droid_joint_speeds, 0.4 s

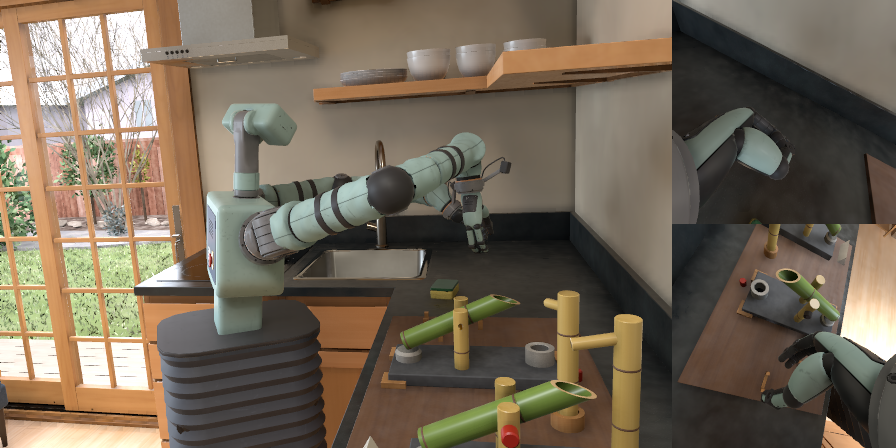R joints 104 79 -80 93 -121 124 -42, 519 -333 236, 53 24 -82, -64 -53 -56, 45, tips 12 11 104, 18 68 106, 3 68 105. L joints 97 31 -89 45 -64 42 -133, 705 -2 158, -7 -85 -53, -92 -15 36, 0, tips 22 -41 70, 14 -44 106, 5 -37 65. Torso joints 267. Base. Camera -169 -1491 538, 27 94 -18, 95 -29 -6

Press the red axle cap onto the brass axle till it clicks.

[0.02, -0.01, -0.13, -0.14, -0.03, 0.02, -0.35, 0.54, 0.002, 0.018, -0.003, 0.000, -0.010, -0.002, 0.000, -0.005, -0.002, 0.00, 0.00, 0.00, -0.01, 0.00, 0.00, 0.00, 1.00, -0.001, 0.001, -0.004, 0.000, 0.009, -0.002, 0.000, 0.000, 0.000, 0.000, 0.000, 0.000, 0.000]
